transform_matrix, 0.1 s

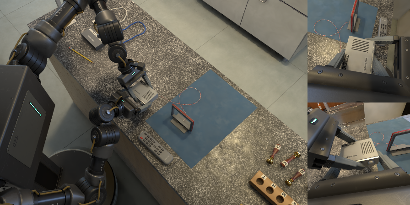R 471 239 959, 58 67 -47, 76 -65 0, 100. L 485 257 961, 47 -40 -79, -65 -76 0, 75. Camera 597 -343 1957, -6 49 -87, 100 7 -3
right matrix: 0.306 0.756 0.579 0.471 0.355 -0.654 0.667 0.239 0.883 0.002 -0.469 0.959; gripper: 0.100
left matrix: 0.599 -0.649 0.469 0.485 -0.513 -0.761 -0.397 0.257 0.615 -0.003 -0.789 0.961; gripper: 0.075

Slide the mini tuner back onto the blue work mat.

right matrix: 0.306 0.756 0.579 0.471 0.355 -0.654 0.668 0.239 0.884 0.001 -0.468 0.959; gripper: 0.090
left matrix: 0.599 -0.649 0.469 0.485 -0.513 -0.761 -0.397 0.257 0.615 -0.002 -0.789 0.961; gripper: 0.065
